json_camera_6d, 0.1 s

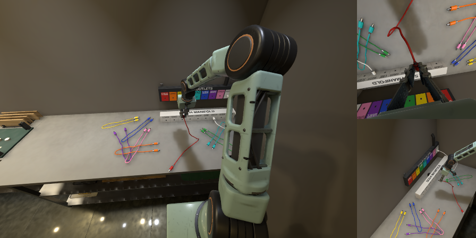R 35 -28 813, -7 49 87, -98 12 -14, 14. Base. Head -4 44. Camera 757, 0 -72 -69
{"arm": {"position": [0.035, -0.028, 0.813], "rotation": [0.171, 0.865, -0.471, -0.983, 0.117, -0.140], "gripper": 0.014}, "base": [0.000, 0.000, 0.000], "head": [-0.069, 0.767]}

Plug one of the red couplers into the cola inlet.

{"arm": {"position": [0.033, -0.008, 0.867], "rotation": [0.135, 0.908, -0.396, -0.989, 0.098, -0.113], "gripper": 0.000}, "base": [0.000, 0.000, 0.000], "head": [-0.066, 0.769]}
